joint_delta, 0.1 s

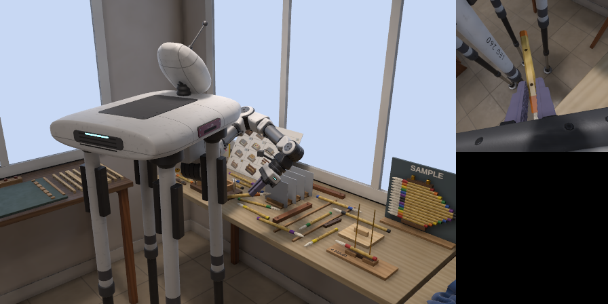R joints 2 110 86 128 30 94 107, 287 -220 971, -41 57 -72, 81 58 0, 13. Torso joints 574. Base. Camera -1072 -856 1665, 83 45 -33, 48 -88 -1

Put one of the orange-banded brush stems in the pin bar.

R482482441479455433345487
